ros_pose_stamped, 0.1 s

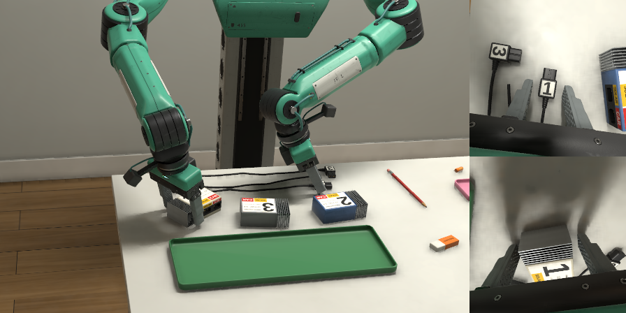R 763 -278 22, -18 20 -96, -78 -63 1, 79. L 651 32 18, 1 48 -88, 100 -4 -1, 41. Camera 2137 -403 865, -88 14 -46, 13 99 5
right_pose: {position: {x: 0.7630, y: -0.2784, z: 0.0220}, orientation: {x: -0.895, y: 0.426, z: 0.123, w: 0.052}}
right_gripper: {position: 0.0790}
left_pose: {position: {x: 0.6515, y: 0.0320, z: 0.0184}, orientation: {x: -0.699, y: -0.671, z: -0.175, w: 0.172}}
left_gripper: {position: 0.0409}

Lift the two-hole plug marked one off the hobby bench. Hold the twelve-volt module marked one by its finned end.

right_pose: {position: {x: 0.7621, y: -0.2783, z: 0.0234}, orientation: {x: -0.895, y: 0.426, z: 0.123, w: 0.052}}
left_pose: {position: {x: 0.6515, y: 0.0318, z: 0.0183}, orientation: {x: -0.699, y: -0.671, z: -0.175, w: 0.172}}
